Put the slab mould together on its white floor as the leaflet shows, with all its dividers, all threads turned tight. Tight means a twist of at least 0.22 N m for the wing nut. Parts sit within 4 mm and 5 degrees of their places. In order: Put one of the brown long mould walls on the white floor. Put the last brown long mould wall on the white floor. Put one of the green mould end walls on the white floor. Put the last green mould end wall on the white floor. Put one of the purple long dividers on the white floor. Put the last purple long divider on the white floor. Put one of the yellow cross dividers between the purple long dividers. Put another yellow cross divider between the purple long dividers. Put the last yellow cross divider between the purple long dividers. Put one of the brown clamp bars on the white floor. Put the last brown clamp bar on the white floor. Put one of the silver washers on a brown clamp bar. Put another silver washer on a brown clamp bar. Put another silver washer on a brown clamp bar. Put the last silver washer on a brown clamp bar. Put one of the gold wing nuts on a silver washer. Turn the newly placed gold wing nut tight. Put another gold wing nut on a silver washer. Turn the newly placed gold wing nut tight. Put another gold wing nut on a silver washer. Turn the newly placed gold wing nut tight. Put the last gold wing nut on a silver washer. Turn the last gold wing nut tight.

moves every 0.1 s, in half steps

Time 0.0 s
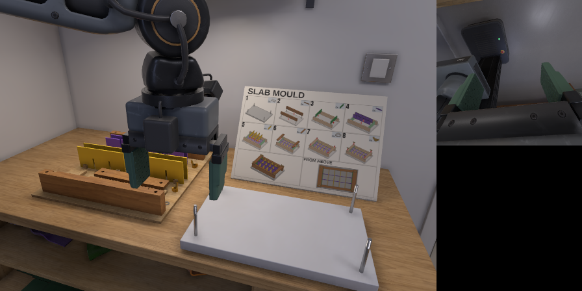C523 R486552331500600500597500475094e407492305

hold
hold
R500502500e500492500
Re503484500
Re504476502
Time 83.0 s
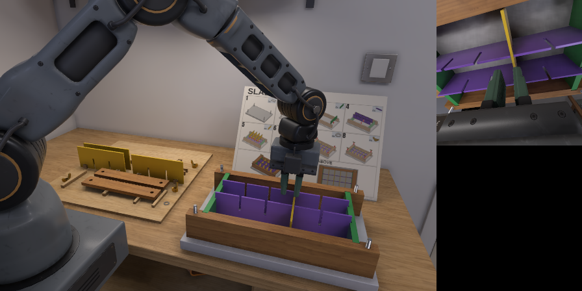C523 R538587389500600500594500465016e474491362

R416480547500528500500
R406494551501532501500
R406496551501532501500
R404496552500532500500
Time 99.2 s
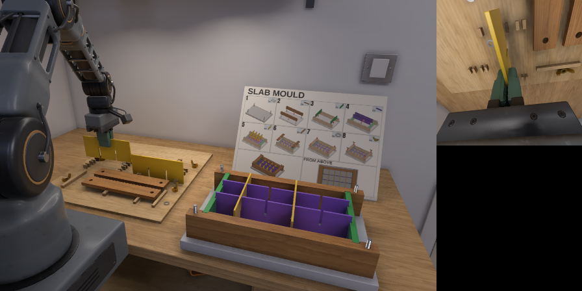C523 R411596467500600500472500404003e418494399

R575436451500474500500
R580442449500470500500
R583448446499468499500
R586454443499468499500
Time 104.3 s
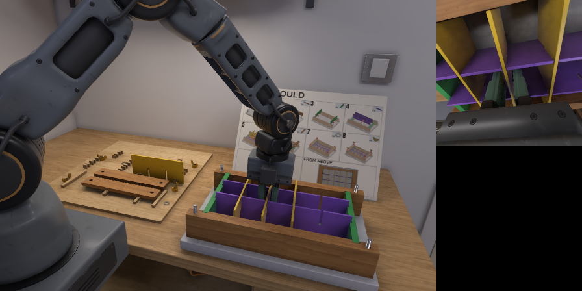C523 R529597392500600500595501470016e472490364

R484436512500510500500
R468440524500518500500
R453462535500528500500
R443486544500536500500
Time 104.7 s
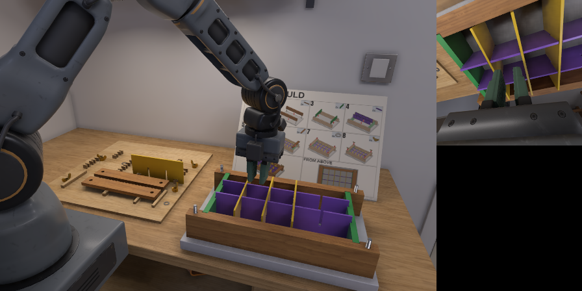C523 R521585397500600500589500455016e464484364

R437498547499538501500
R435498548500538500500
R437498547500538500500
R437498547500540500500
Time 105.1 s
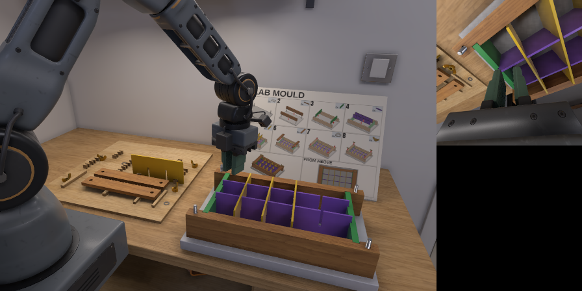C523 R507585407500600500573500432016e457481367

R437498547501540501500
R435498548501538501500
R435498548500538500500
R438498548500538500500
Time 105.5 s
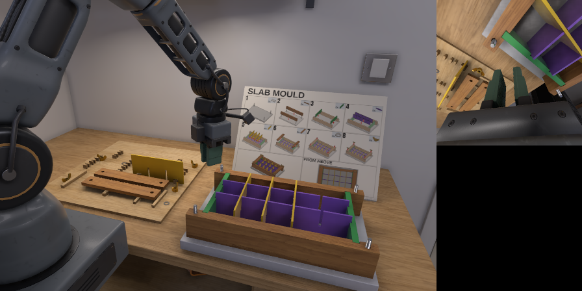C523 R494584417500600500551500414016e451480370

R437498547501540501500
R437498547501540501500
R437498547500538500500
R437498547500538500500
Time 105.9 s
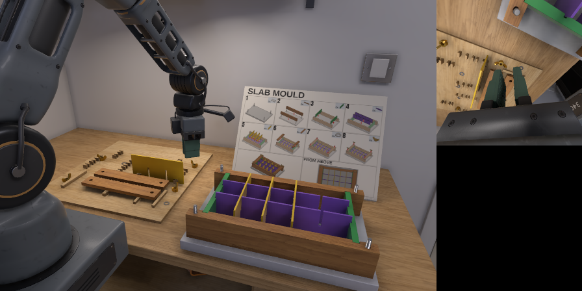C523 R480584427500600500525500403016e446479374

R438498548501540501500
R438498548501540501500
R435498548500538500500
R435500548500538500500
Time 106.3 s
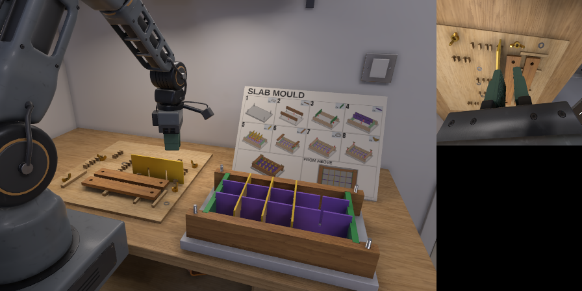C523 R469584436500600500500500400016e441480378

R437498547501538501500
R441500545501538501500
R453506535500530500500
R466512525500520500500
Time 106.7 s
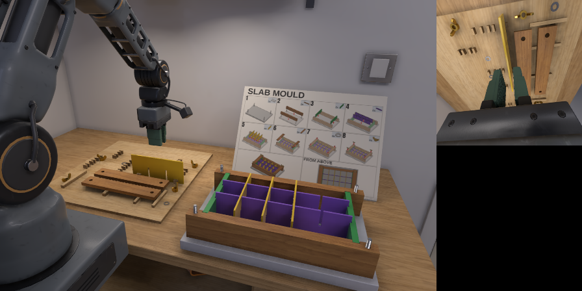C523 R457584445500600500475500403016e436482382

R482510513501510501500
hold
hold
R501500499500500500500
hold
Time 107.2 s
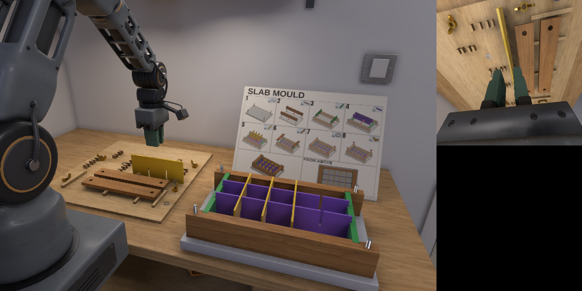C523 R454585446500600500470500405016e436482384

R500502500
R500516500
R500534500
R501542501
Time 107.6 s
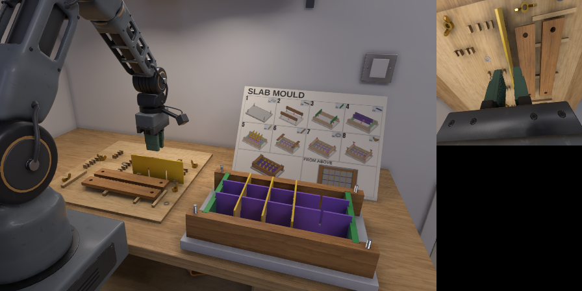C523 R454590446500600500470500404016e436484385

R503544500
R501542499
R499542499
R500540500
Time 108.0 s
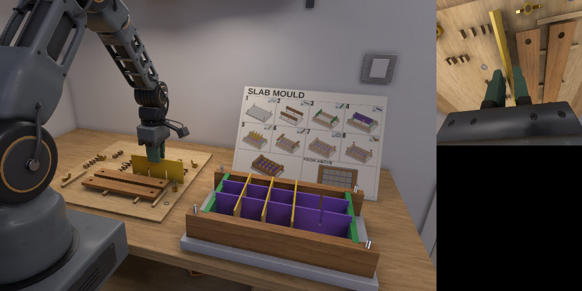C523 R454599446500600500470500404016e438488390

R501536501
R500520500
R500506500
hold
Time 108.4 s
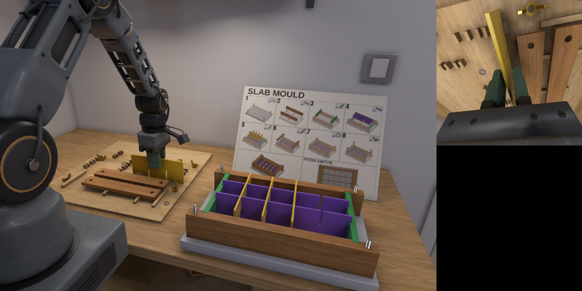C523 R455603446500600500470500404016e439490393

R500500500500500500484
hold
hold
hold
hold
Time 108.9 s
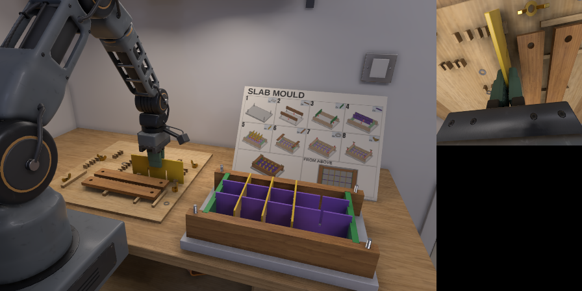C523 R455603446500600500470500404005e439490393

hold
R500496500
R501474499
R507450496500498500500
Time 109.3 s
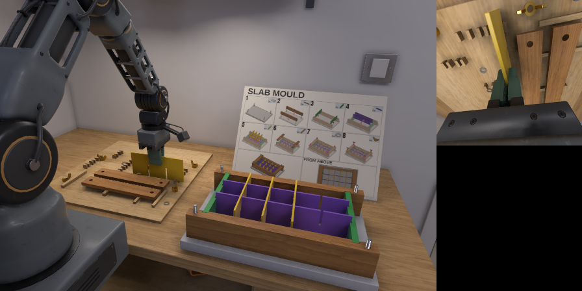C523 R455599446500600500471500404003e438489392

R531436480500486500500
R557436465500476500500
R574440454500468500500
R580444449500464500500
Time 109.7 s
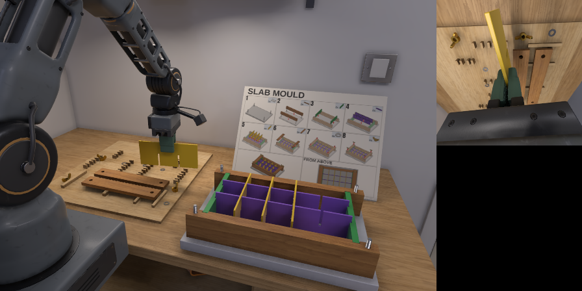C523 R467586439499600501489501401003e440482382

R583446446499462499500
R585448447499462499500
R585450447499462499500
R585450447499464499500
